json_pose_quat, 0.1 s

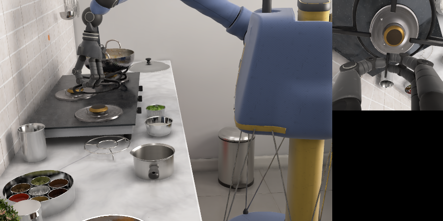R 718 371 200, 12 17 -98, -89 46 -2, 0, tips 0 -13 158, 15 9 159, -15 9 159. Base. Camera 42 1925 658, 22 -92 -32, -98 -22 -4
{"arm": {"position": [0.718, 0.371, 0.200], "rotation": [0.094, -0.516, 0.850, 0.043], "gripper": 0.000, "thumb": [0.000, -0.013, 0.158], "index": [0.015, 0.009, 0.159], "middle": [-0.015, 0.009, 0.159]}, "base": [0.000, 0.000, 0.000]}

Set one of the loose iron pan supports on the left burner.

{"arm": {"position": [0.719, 0.390, 0.175], "rotation": [0.098, -0.516, 0.850, 0.044], "thumb": [0.000, 0.000, 0.151], "index": [0.015, -0.005, 0.149], "middle": [-0.015, 0.000, 0.155]}}
